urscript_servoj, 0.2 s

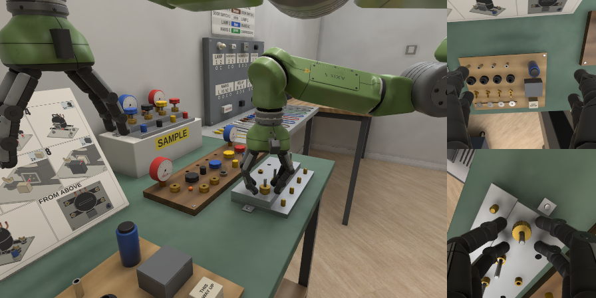R joints -30 -16 39 79 135 127 127, 393 -17 32, 0 0 -100, 79 61 0, 34, tips 18 -25 147, 18 25 147, -18 25 147, -18 -25 146. L joints 16 -3 84 28 126 140 -160, 529 324 213, 0 0 -100, 0 -100 0, 126, tips 18 74 147, 18 -74 147, -18 -74 147, -18 74 147. Torso joints 830. Base. Camera 156 473 323, 55 -76 -35, -81 -59 0
servoj([-0.5249, -0.2829, 0.6892, 1.3724, 2.3484, 2.2225, 2.2171]) # right
rq_move(185) # right
set_thumb([0.018, -0.025, 0.147]) # right
set_index([0.018, 0.025, 0.147]) # right
set_middle([-0.018, 0.025, 0.147]) # right
set_ring([-0.018, -0.025, 0.146]) # right
servoj([0.2727, -0.0451, 1.4644, 0.4838, 2.1959, 2.4473, -2.7882]) # left
rq_move(0) # left
set_thumb([0.018, 0.074, 0.147]) # left
set_index([0.018, -0.074, 0.147]) # left
set_middle([-0.018, -0.074, 0.147]) # left
set_ring([-0.018, 0.074, 0.147]) # left
set_torso([0.830])
set_base([0.000, 0.000, 0.0000])

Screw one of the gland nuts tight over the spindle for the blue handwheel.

servoj([-0.5332, -0.3071, 0.7440, 1.3292, 2.3613, 2.2019, 1.7237]) # right
rq_move(186) # right
set_ring([-0.018, -0.024, 0.146]) # right
servoj([0.2727, -0.0463, 1.4656, 0.4842, 2.1957, 2.4477, -2.7885]) # left
set_base([0.000, 0.000, -0.0001])
